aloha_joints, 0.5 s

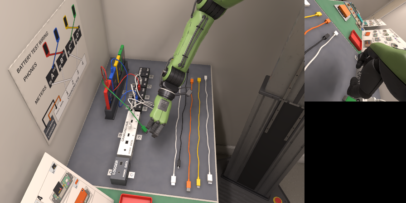R joints -39 39 84 8 13, 270 -417 54, 32 -25 -92, 90 37 21, 14, tips 17 27 106, 17 68 108, 6 43 74, -10 41 66. Torso joints 927. Base. Camera 761 -127 824, -59 -35 -73, -52 86 0
[-0.678, 0.686, 1.472, 0.139, 0.226, 0.15, 0.017, 0.027, 0.106, 0.017, 0.068, 0.108, 0.006, 0.043, 0.074, -0.010, 0.041, 0.066, 0.927, 0.000, 0.000, 0.000]

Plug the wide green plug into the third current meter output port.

[-0.650, 0.753, 1.492, -0.232, 0.561, 0.15, 0.017, 0.026, 0.106, 0.017, 0.068, 0.108, 0.006, 0.044, 0.075, -0.010, 0.041, 0.066, 0.927, 0.000, 0.000, 0.001]
